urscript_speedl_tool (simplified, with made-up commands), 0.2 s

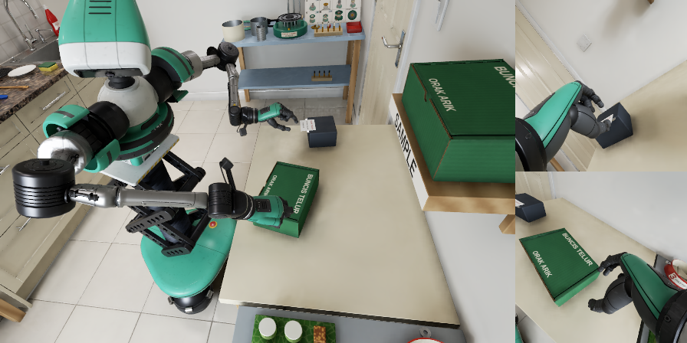R -41 637 496, -5 94 35, 99 1 11, 60, tips 15 9 124, 24 84 125, 6 84 126, -10 40 66, -22 39 59. L 58 656 942, 73 68 3, -68 73 2, 16, tips 15 -25 124, 15 -69 125, 6 -44 75, -10 -40 66, -22 -39 60. Base. Camera 784, -8 69 72, 99 11 0

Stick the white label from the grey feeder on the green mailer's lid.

right: speedl(in_tool([0.000, 0.000, 0.000, 0.00, 0.00, 0.00]), a=5)
right: rq_move(95)
right: set_thumb([0.000, 0.000, 0.000])
right: set_index([0.000, 0.000, 0.000])
right: set_middle([0.000, 0.000, 0.000])
right: set_ring([0.000, 0.000, 0.000])
right: set_little([0.000, 0.000, 0.000])
left: speedl(in_tool([-0.094, 0.038, -0.005, 0.32, -0.13, -0.19]), a=5)
left: rq_move(211)
left: set_thumb([0.000, 0.000, 0.000])
left: set_index([0.000, 0.000, 0.000])
left: set_middle([0.000, 0.000, 0.000])
left: set_ring([0.000, 0.000, 0.000])
left: set_little([0.000, 0.000, 0.000])
set_base([0.000, 0.000, 0.00])
